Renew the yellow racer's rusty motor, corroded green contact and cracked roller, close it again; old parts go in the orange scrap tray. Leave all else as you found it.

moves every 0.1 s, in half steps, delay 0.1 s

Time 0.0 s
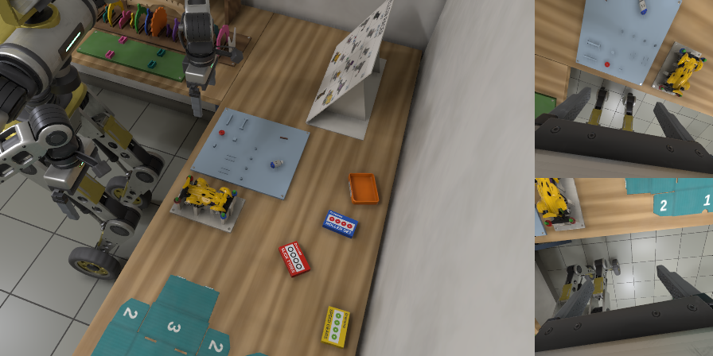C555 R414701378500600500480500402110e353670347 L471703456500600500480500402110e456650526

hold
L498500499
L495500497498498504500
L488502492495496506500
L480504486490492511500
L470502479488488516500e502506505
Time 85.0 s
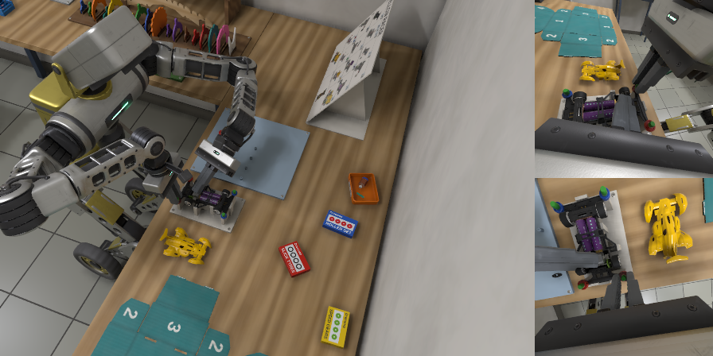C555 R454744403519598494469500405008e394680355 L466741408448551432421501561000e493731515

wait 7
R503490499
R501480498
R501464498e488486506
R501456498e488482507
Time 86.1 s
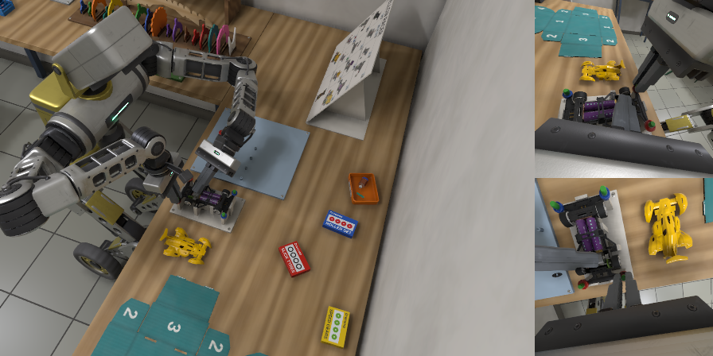C555 R454742403518598494469500405008e393679355 L466740407448550431421502561000e493730515

R502464501e490486506
hold
hold
hold
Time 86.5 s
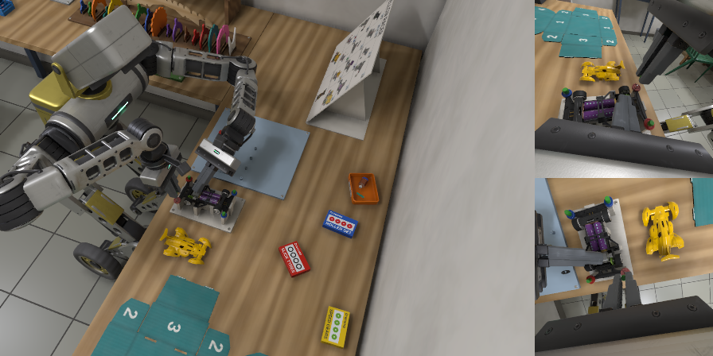C555 R454737403519598494469500405008e392678356 L466740408448551431421502561000e493730515

hold
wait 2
R502504496
hold
hold
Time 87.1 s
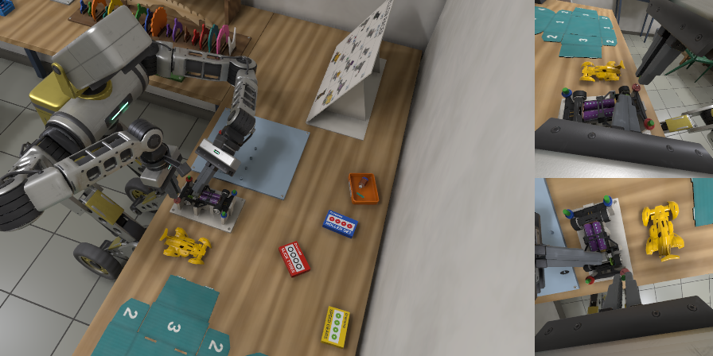C555 R454737403519598494469500405008e392678356 L466740408448551431421502561000e493731515

hold
R486504482
R472510467
R463530456500502500500
R462552455
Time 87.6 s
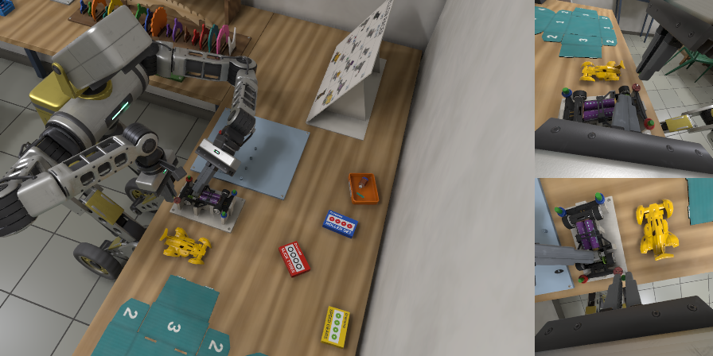C555 R449739398519598494469501405008e385683351 L466740408448551431421502561000e493731515

R473564469499502502500
R489564486e496520489
R498552495
R499536497
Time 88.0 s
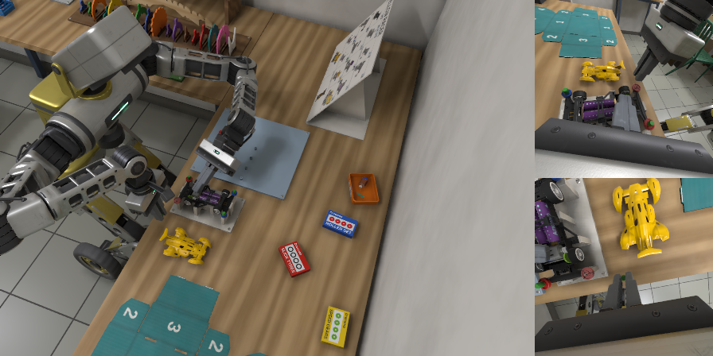C555 R444753393519598493468500405008e382689348 L466740408448551431421502561000e493731515

R501524498
R503518499
R503510499
hold
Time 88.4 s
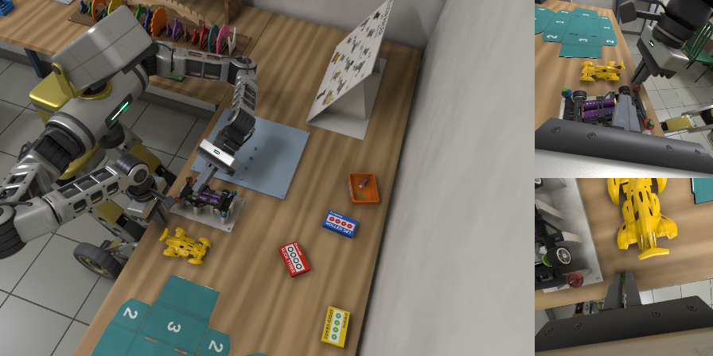C555 R444757393519598493468500405008e383690347 L466740408448551431421502561000e493730515

hold
R501504498502500501510
hold
hold
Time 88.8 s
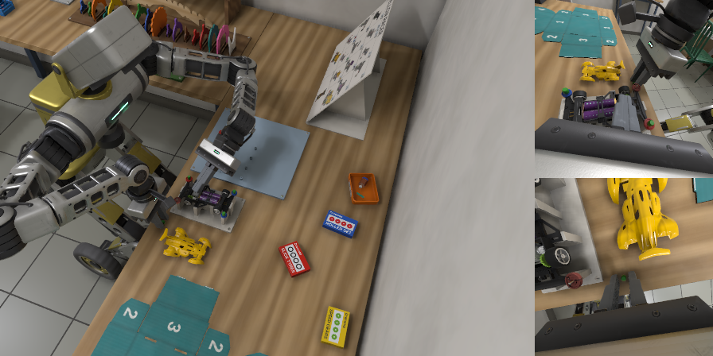C555 R444757393519598494468500405018e383690347 L466740408448551431421502561000e493731515

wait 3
R503492499501502503500
R503474499
R505456498506508512500
R509442500517520526500
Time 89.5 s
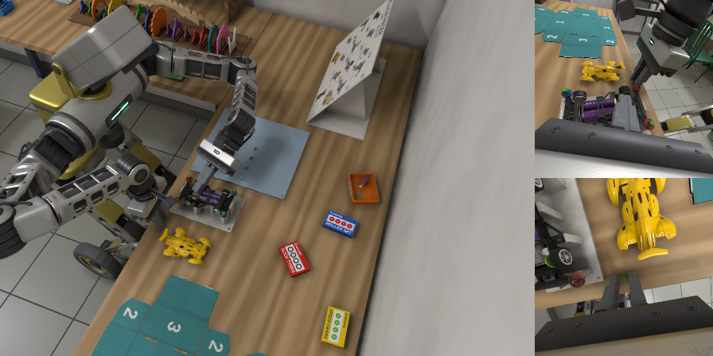C555 R444751393514599495465501407018e383688348 L466740408448551431421502561000e493730515

R520440505527528537500e537474520
R532446511535534543500e555480524
R549460514539538543500e569496522
R562476518543538540500e576512518
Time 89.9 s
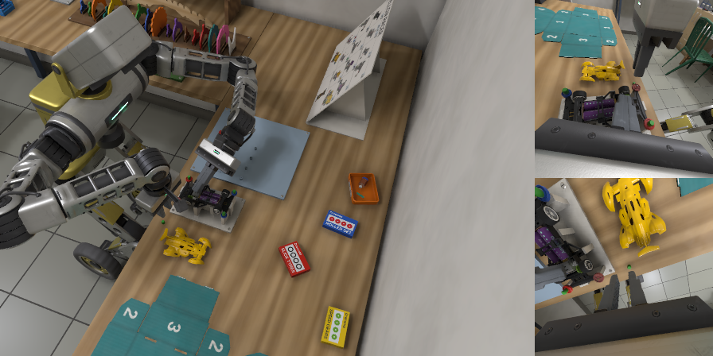C555 R450740395489598516444507417018e394685352 L466740408448551431421502561000e493731515

R570486520546538539500e577524519
R576492523546540538500
R577496523545540535500
R577496523546540533500
